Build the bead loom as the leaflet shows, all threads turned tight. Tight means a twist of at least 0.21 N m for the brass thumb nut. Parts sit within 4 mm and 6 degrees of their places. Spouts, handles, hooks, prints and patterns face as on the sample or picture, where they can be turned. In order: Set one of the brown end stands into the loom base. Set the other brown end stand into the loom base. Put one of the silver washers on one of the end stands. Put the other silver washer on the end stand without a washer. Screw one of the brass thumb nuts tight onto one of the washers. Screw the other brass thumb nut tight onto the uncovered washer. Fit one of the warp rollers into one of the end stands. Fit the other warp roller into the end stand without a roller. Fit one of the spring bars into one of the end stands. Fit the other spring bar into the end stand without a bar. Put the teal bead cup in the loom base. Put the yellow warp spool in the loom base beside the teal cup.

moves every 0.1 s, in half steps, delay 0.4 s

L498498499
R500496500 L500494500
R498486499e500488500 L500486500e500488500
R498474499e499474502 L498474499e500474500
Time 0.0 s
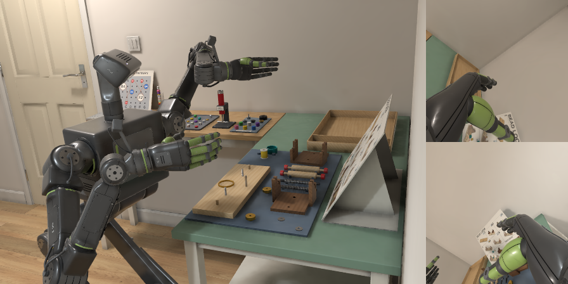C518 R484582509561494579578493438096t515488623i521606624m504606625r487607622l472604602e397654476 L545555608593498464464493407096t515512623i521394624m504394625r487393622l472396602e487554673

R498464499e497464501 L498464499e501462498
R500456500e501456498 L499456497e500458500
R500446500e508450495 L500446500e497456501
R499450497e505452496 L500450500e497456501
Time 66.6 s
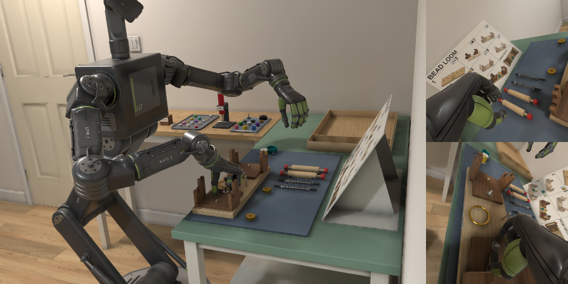C518 R501643552501600501582498558018t517523607i518569608m507544569r490542560l478540555e416600499 L560610609500599484451515586024t515473624i521434625m504434625r487433622l473431609e514589700

Rt500501500i500498500
Rt500502499i501496499m500500497r500500497l501500498
Ri501496499 Lt500502500i500496501m500501499
Rt500503499m500500497l501500497 Lt500511502i499485503m500512490r501508496l500502499
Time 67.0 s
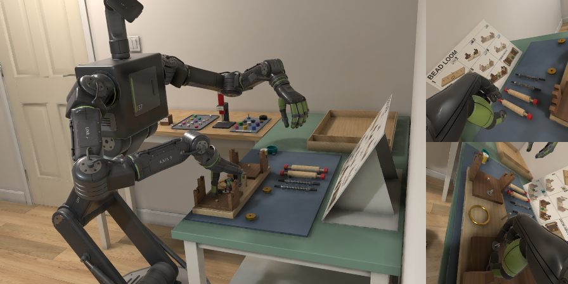C518 R501643552501600501582498558017t517523606i517568607m506544574r490541565l478539559e416600499 L560610609500599484451514586024t515473624i521434625m504434625r487433622l473431609e514589700

Rt500503499m500500497r500500497l500500497 Lt500526502i497472502m501522473r501520482l504517492
Rm500500497 Lt500533500i495470499m502520459r502527461l507529474
Ri500499500m500500497r500500497l500500498 Lt500528497i495475496m502510461r502519455l506527457
Rt501501500m500500497r500500497l500501498 Lt500516496m501503479r501506465l502512460
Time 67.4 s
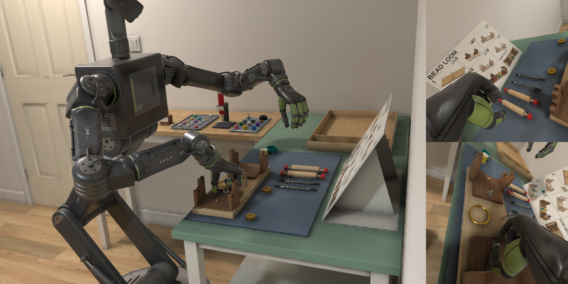C518 R501643552501600501582498558012t517527606i518564607m506544572r490541564l479539558e416600499 L560610609500599484451514586025t515473624i521433625m504434625r487433622l473431609e514589700

Rm500500497l500501498 Lm500501493l500501477
Rt501502501m500500497r499501498l500501498 Lm500500496r500499494l500499494
Rt500501500m500501498 Lr500500498l501500498
Rt499498501i499504501m500499508r500500507l500499506 Lr500500498l500500498
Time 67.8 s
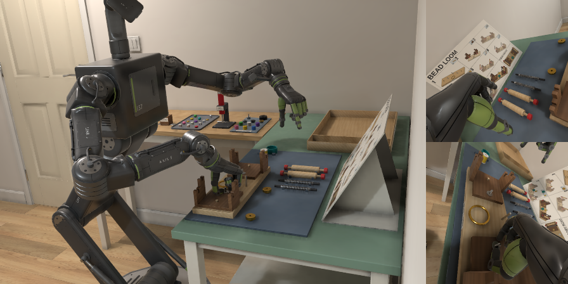C518 R501643552501600501582498558008t517530605i518563607m506544568r491540561l479539555e416600499 L560610609500599484451514586061t515505625i516400626m506457585r490461585l479460584e514589700

Rt499497500m500498508r500499507
Rt499496501m500499507
Rt500497501m500501503r500500502
Rr500500501
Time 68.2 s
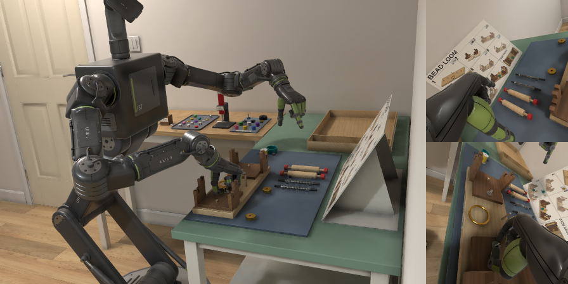C518 R501643552502600501582498558007t518531605i518562607m506544565r490541558l478541553e416600499 L560610609500599484451514586070t515512623i515396624m506457575r490460568l479462562e514589700

hold
Rt500499501
R498490499 L494500494500502500500t500484502i500511501
R499472497 L487506483503504499500t500483502i500512501
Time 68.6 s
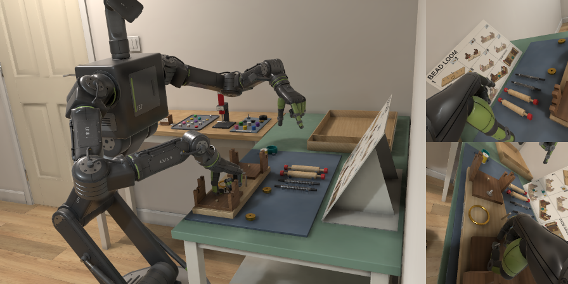C518 R501643552502600501582498558011t517528606i517566608m506543573r490540565l478539559e416600499 L560610609500599484451514586071t515512623i515396624m506457574r490460566l478461560e514589700

R502454492500496500500 L478516467503508499500t500484501i500513501
R507444481500490500500 L469524451504512498500t500489500i500511500
R515440465500480500500 L464530440506514499500t500489500i500512500
R523438444500472500500 L461532434507516500500t500487500i500510500
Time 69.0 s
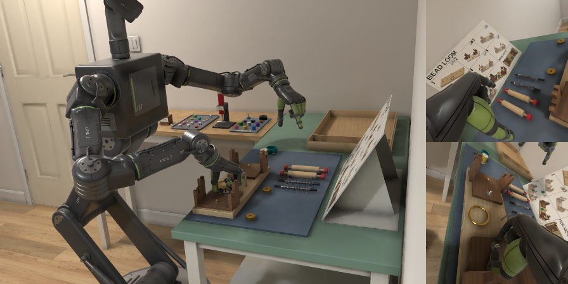C518 R501642552501600501582498558013t517527607i517566608m506543574r490540566l478539559e416600499 L560610608500599484452514586060t515505624i515402626m506457574r490460566l478461560e514589700

R529440431500466500500 L458534432507516497500t500490500i500511500
R535444425500464500500 L458534432507516497500t500497500i500504500r500500499
R536446423500464500500 L458534432506516499500i500503500r501500500
R533448424500466500500 L458534432506516499500t500499499i500505499r500500499
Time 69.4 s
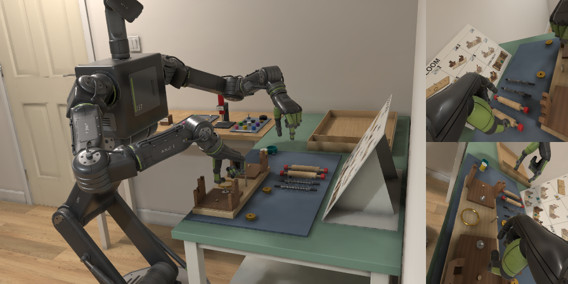C518 R503630546501600501575499566013t517527607i517566608m506543574r490540566l478539559e419595497 L553616597499599488460511591036t515489625i515417626m506457574r490460566l478461560e516592693

R529456433500470500500 L458534432506516499500t501489498i501513498m500500498r500499498l501499498
R523466448498476499500 L458534432507518497500t500497500i500504500m500499500r499500500l500499500
R514476466497484501500 L460536435507516497500i500497500m500500501r500500501
R506488487 L463538442506514499500i499494501l500500501
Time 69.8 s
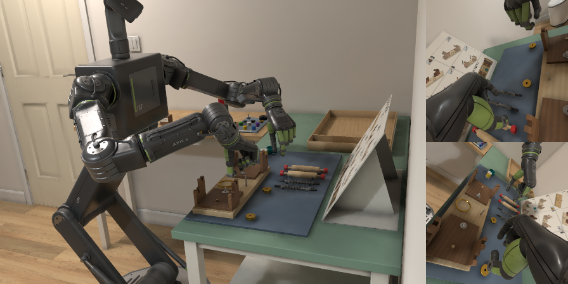C518 R511618530501600501555498583013t517527607i517566608m506543574r490540566l478539559e427588497 L544624581499600493472507596028t515483625i515424626m506457574r490460566l478461560e517596680

R501496498 L471538456503512499500t500502500
L482536475503508499500
R498498503 L492526490
L496512500
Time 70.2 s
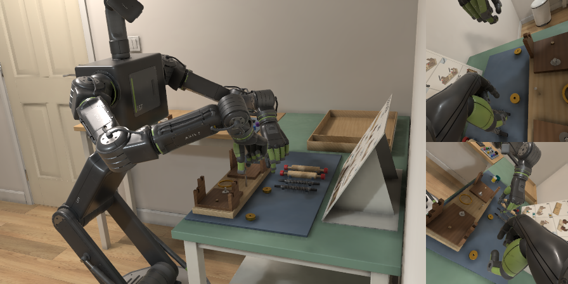C518 R515612519501600501542499591013t517527607i517566608m506543574r490540566l478539559e436583499 L535634565500600499485501599022t515479624i515427625m506457574r490460566l478460560e517600663

hold
hold
hold
hold
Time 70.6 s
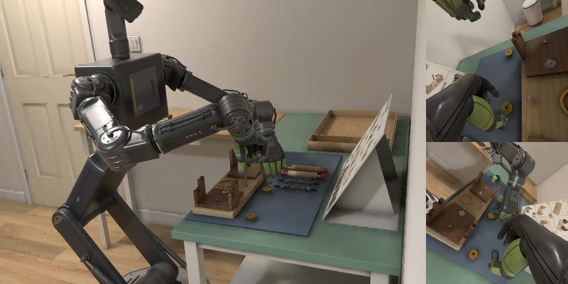C518 R515612519501600501542499591013t517527607i517566608m506543574r490540566l478539559e436583499 L533640561500600500489500599023t515480624i515426626m506457575r490460566l479461560e515602659

hold
R500498504 L502496504
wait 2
L498498503
hold
L498500503
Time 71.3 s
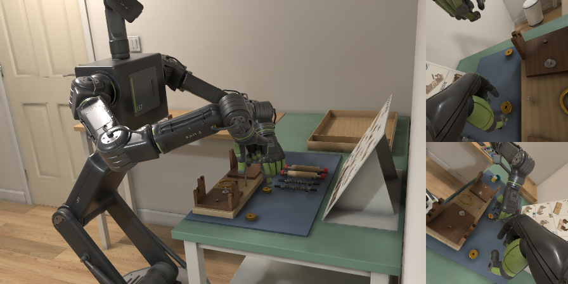C518 R515612520501600500542499591013t517527607i517566608m506543574r490540566l478539559e436583499 L533640562500600500489500599023t515480624i515426626m506457575r490460566l479461560e515602659

L496510502498502499500
L493524503
L495532504e495508504
L498530503
L499518502
hold
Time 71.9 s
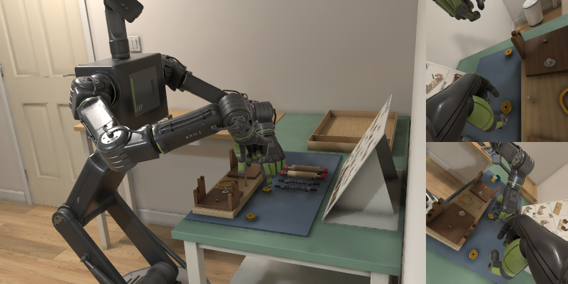C518 R515612520501600500542499591013t517527607i517566608m506543574r490540566l478539559e436583499 L533641562501600500489500599023t515480624i515426626m506457575r490460566l479461560e515602659

hold
hold
Lt500495500i500506500
hold
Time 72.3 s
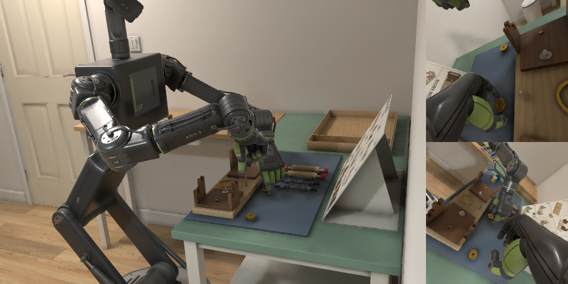C518 R515612520501600500542499591013t517527607i517566608m506543574r490540566l478539559e436583499 L532647562501600500490500599023t515480624i515426626m506457575r490460566l479461560e514604660

Lt500495500i500506500
Lt500496500i500506500
L500498504t500496500i500506500
Lt500496500i501507500
Lt500499500i500504499
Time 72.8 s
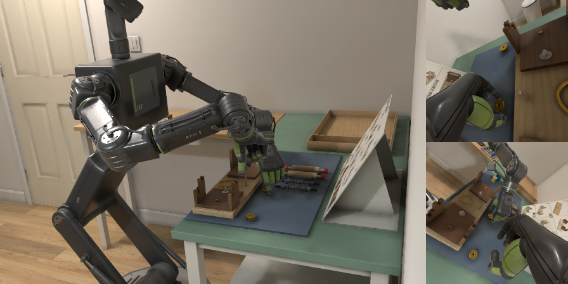C518 R515612520501600500542499591013t517527607i517566608m506543574r490540566l478539559e436583499 L532647562501600499490501599017t515476624i515431626m506457575r490460566l479461560e514604660

Lt500495499i501507498m500500499r500500499l500500499
Lt501490497i502511496m500500497r500500497l500500497
Lt501488497i502512497l501500497
Lm500500497r500500497
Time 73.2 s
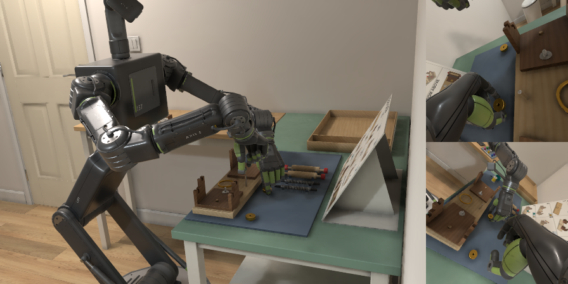C518 R515612520501600500542499591013t517527607i517566608m506543574r490540566l478539559e436583499 L532647562501600499490501599013t515474625i515434626m506457575r490460566l479461560e514604660

Lt501488497m500500497r500500497l501499498
Lm500500497l501500498
Lm500500497r500500497l500500498
Lm500500497r500500497l500500498
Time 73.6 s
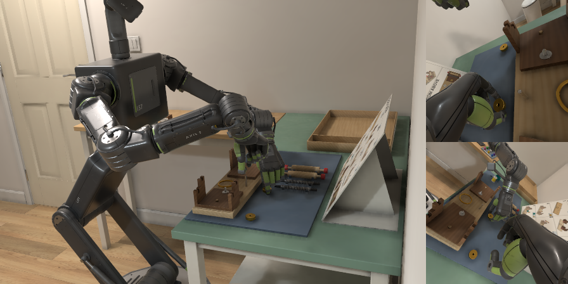C518 R515612520501600500542499591013t517527607i517566608m506543574r490540566l478539559e436583499 L532647562501600499490501599012t515473624i516436625m506457572r490460563l479461557e514604660

L498490503
L495476509m500500497r500499497l500499498
L485464521
L471458543i501512496m500500497l500499498
L458458561
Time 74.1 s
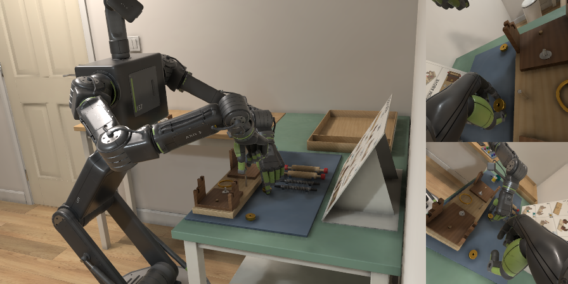C518 R515612520501600500542499591013t517527607i517566608m506543574r490540566l478539559e436583499 L532647562501600500490501599012t515473624i516436626m507456567r490460559l479460554e514604660

L453460569m500499498r499499499l500499499
L451464571501502503500
L453468569
L459482559r500498499
